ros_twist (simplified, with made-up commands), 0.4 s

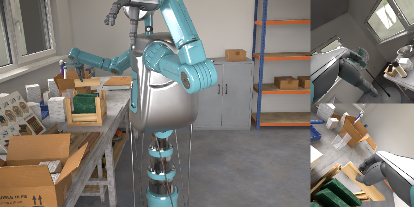R 388 -695 271, -11 -7 -99, -17 -98 9, 4, tips 15 36 124, 24 56 125, 6 54 125. L 215 563 631, 40 32 -86, -57 -64 -51, 96, tips 15 12 123, 21 -106 124, 4 -106 125. Base. Camera 296 1397 666, -19 -94 -27, -98 20 -3

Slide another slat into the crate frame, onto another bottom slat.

right_twist: {linear: {x: -0.009, y: -0.035, z: -0.034}, angular: {x: 0.01, y: -0.01, z: -0.05}}
right_gripper: {position: 0.000}
right_thumb: {thumb_x: -0.005, thumb_y: -0.003, thumb_z: 0.001}
right_index: {index_x: 0.000, index_y: 0.000, index_z: 0.000}
right_middle: {middle_x: 0.000, middle_y: 0.000, middle_z: 0.000}
left_twist: {linear: {x: 0.000, y: 0.000, z: 0.000}, angular: {x: 0.00, y: 0.00, z: 0.00}}
left_gripper: {position: 0.096}
left_thumb: {thumb_x: 0.000, thumb_y: 0.000, thumb_z: 0.000}
left_index: {index_x: 0.000, index_y: 0.000, index_z: 0.000}
left_middle: {middle_x: 0.000, middle_y: 0.000, middle_z: 0.000}
cmd_vel: {linear: {x: 0.000, y: 0.000}, angular: {z: 0.000}}
